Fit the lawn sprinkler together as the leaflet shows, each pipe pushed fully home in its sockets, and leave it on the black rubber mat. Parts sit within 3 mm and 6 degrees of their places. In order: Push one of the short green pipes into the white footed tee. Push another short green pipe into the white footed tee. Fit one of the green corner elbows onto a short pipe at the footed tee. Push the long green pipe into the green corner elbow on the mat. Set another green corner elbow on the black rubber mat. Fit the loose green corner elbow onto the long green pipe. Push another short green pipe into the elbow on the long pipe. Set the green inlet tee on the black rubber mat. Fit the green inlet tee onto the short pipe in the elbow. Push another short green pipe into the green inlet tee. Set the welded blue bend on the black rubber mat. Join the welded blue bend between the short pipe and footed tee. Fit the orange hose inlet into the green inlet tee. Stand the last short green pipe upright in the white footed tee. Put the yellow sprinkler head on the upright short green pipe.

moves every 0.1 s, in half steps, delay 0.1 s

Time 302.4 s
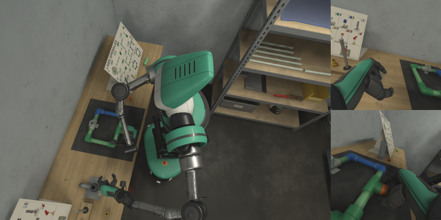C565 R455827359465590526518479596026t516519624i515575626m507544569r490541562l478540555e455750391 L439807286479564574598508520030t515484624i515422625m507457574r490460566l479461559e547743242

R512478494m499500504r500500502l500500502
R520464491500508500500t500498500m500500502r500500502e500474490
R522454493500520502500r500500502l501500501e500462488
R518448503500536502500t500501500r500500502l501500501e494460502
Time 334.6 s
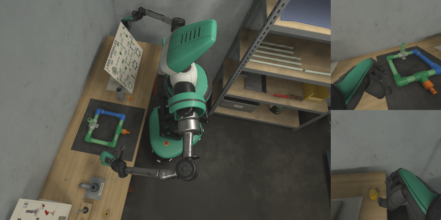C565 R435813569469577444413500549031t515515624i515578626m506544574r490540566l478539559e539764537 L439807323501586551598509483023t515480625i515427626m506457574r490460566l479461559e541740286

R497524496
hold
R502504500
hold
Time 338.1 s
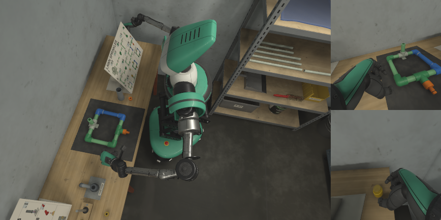C565 R434821565468576444413499549031t515515624i515578626m506544574r490540566l479539559e538776531 L439807323501586551598509483023t515480625i515427626m506457574r490460566l479461559e541741286

R508482515500500500500e505480509
R503492506
hold
hold
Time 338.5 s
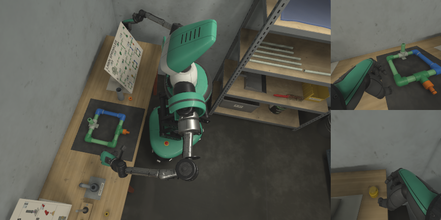C565 R436817568468576444413499549031t515515624i515578626m506544574r490540566l479539559e539772533 L439807323501586551598509483023t515480625i515427626m506457574r490460566l479461559e541740286

hold
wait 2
R498488498e505486507
R495480497e508476511
R493490495e502482510
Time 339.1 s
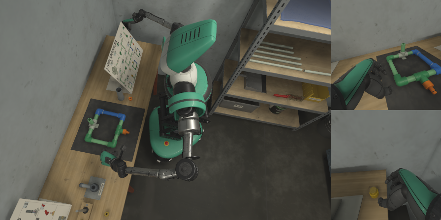C565 R436815568468576444413499549031t515515624i515578626m506544574r490540566l479539559e539771534 L439807323501586551598509483023t515480625i515427626m506457574r490460566l479461559e541740286

R493506495
R498518498500500498500
R498516500
R500510502
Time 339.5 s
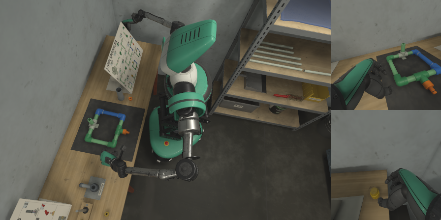C565 R435817567468577444413500549031t515515624i515578626m506544574r490540566l479539559e539769535 L439807323501586551598509483023t515480625i515427626m506457574r490460566l479461559e541741286

hold
hold
hold
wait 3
R494512487
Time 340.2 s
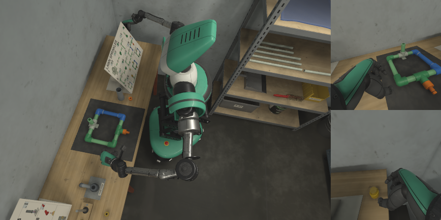C565 R435817568468577444413500549031t515515624i515578626m506544574r490540566l479539559e538770535 L439807323501586551598509483023t515480625i515427626m506457574r490460566l479461559e541740286

R488528474
R485536468e492542477
R483536468e487560466
R483528470e485552468
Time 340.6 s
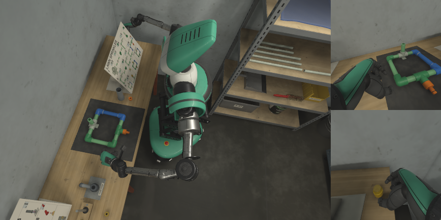C565 R432823563468577444413500549031t515515624i515578626m506544574r490540566l479539559e538773533 L439807323501586551598509483023t515480625i515427626m506457574r490460566l479461559e541740286

R488522476t500504500i500497500e493532479
R494512485t500505500i500496500r500500499e498516488
R498508490t500502500i500498500r500499500e501508494
Rt500504500i500494500r500499500
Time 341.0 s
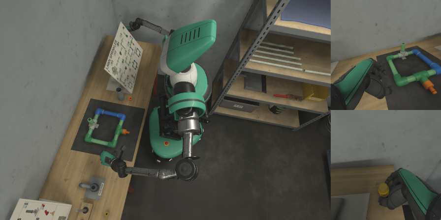C565 R430827558468577444413500549026t515519624i515575626m506544574r490540566l479539559e536781528 L439807323501586551598509483023t515480625i515427626m506457574r490460566l479461559e541741286

Rt500504500
Rt500504500i500494500
Rt500504500i500494500r500501500
Rt500504500i500494500
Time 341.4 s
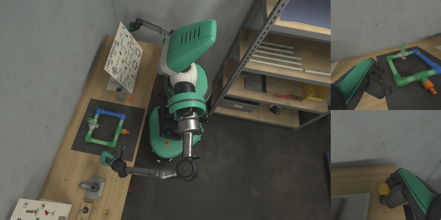C565 R430828558468577444413500549019t515522624i515569626m506544574r490540566l479539559e536782527 L439807323501586551598509483023t515480625i515427626m506457574r490460566l479461559e541740286

Rt500503500i500496499
Rt501508498i501492497m500500498r500500498l500500499
Rt501513497i502488496m500500497r500500497l501500497
Rt501513497m500500497r500500497
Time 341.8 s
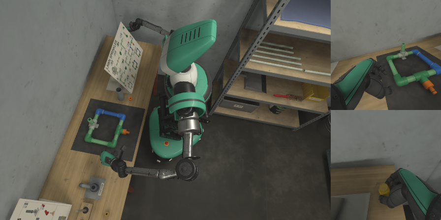C565 R430828558468577444413500549018t515523624i515567625m507544573r490540565l479539559e536782527 L439807323501586551598509483023t515480625i515427626m506457574r490460566l479461559e541740286

Rt500513497i501488497m500500497r500500497l501500497
Rt501513497m500500497r500500497
Rm500500497r500500497l500500498
Ri502487497m500500497r500500497l500500498
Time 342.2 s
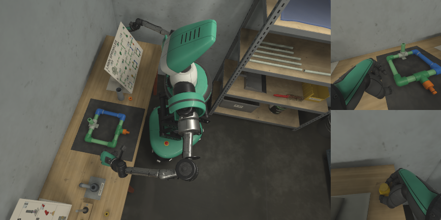C565 R430828558468577444413500549017t515524624i515567625m507544569r490540561l479539555e536782527 L439807323501586551598509483023t515480625i515427626m506457574r490460566l479461559e541740286

hold
Rm500500497r500501497l500501498
hold
R500490500m500500497l500501498
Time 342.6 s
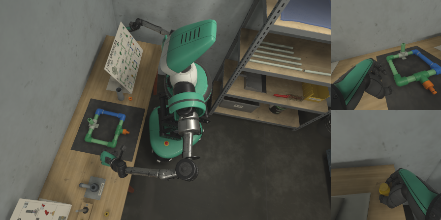C565 R430828558468577444413500549017t515524624i515567625m507544565r490541558l479540553e536782527 L439807323501586551598509483023t515480625i515427626m506457574r490460566l479461559e541740286

R500474500
R502450502m500501498r500501499l500501499e517468522
R502428502e525446533
R502404502e525424543
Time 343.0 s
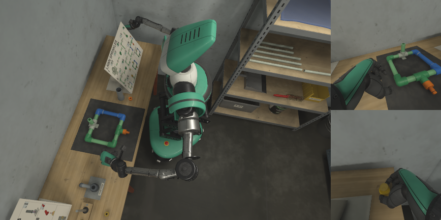C565 R430820558468577444413500549017t515524624i515567625m507545563r490541556l478541551e538779529 L439807323501586551598509483023t515480625i515427626m506457574r490460566l479461559e541740286

R502384500500498500500r499502499e524412541
R500370498500496500500e515428530
R497364496
R498366498498496500500
